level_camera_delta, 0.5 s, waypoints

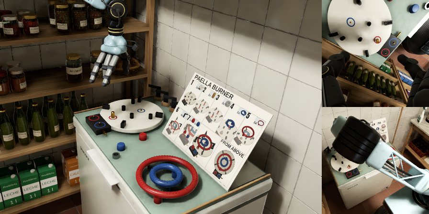R -162 524 1283, 0 100 0, -45 0 -89, 111, tips 0 -71 176, 30 125 157, 0 63 178, -30 124 157. Base. Camera 1623, 2 46 89, 100 -5 0

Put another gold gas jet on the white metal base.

R576440522501446503465t500516499i500500500m500479500r500500500 B500500500
